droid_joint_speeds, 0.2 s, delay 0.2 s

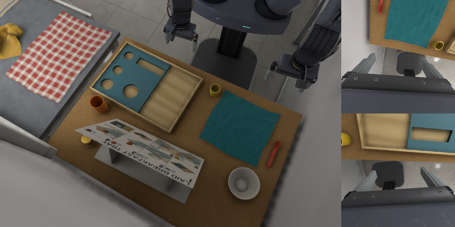R joints -9 28 -2 114 -28 44 29, 409 -177 930, 0 0 -100, 0 -100 0, 110. L joints -3 28 -2 86 -21 68 10, 506 244 1030, 0 0 -100, 0 -100 0, 110. Torso joints 538. Base. Camera 1027 50 1792, -33 -16 -93, -37 93 -3

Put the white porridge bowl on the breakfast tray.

[0.02, 0.03, 0.00, -0.03, 0.01, 0.01, -0.02, 0.00, 0.00, 0.03, 0.00, -0.04, 0.00, 0.01, 0.00, 0.00, 0.000, 0.037, -0.023, 0.00]
